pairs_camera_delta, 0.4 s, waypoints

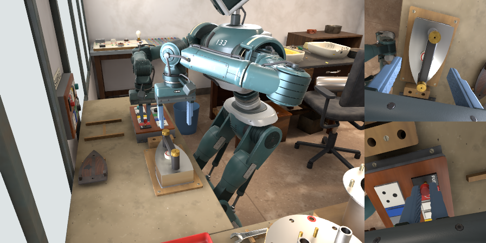R -151 -13 1096, -1 90 44, -96 11 -25, 15. L -20 2 813, 0 90 44, -96 12 -23, 75. Base. Camera 560, 0 -89 -45

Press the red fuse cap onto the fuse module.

R: position x=-1 y=+4 z=+2 rotation rx=-0.1 ry=+0.0 rz=+0.0 grip=-6 | L: position x=+0 y=+0 z=+0 | base forward=+0 left=+0 turn_left=+0.0
